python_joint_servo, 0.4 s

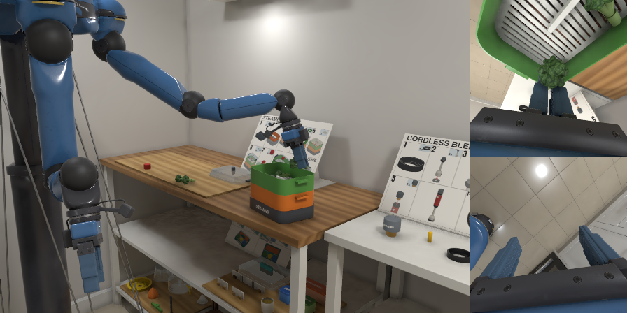R joints 57 -7 118 0 -92 105, 288 -536 84, 19 -29 -94, 27 -90 33, 94. L joints -9 51 50 6 -81 -17, 765 89 184, 31 -15 -94, 44 90 0, 10. Torso joints 790. Base. Camera 629 -1308 530, -6 97 -22, 100 7 0
right.servo_j([0.999, -0.114, 2.067, 0.007, -1.599, 1.834])
right.gripper.move(0.094)
left.servo_j([-0.149, 0.885, 0.868, 0.105, -1.420, -0.304])
left.gripper.move(0.010)
torso.move(0.790)
base.move(0.000, 0.000, 0.000)

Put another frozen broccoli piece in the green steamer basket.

left.servo_j([-0.148, 0.881, 0.716, 0.107, -1.260, -0.323])
left.gripper.move(0.000)
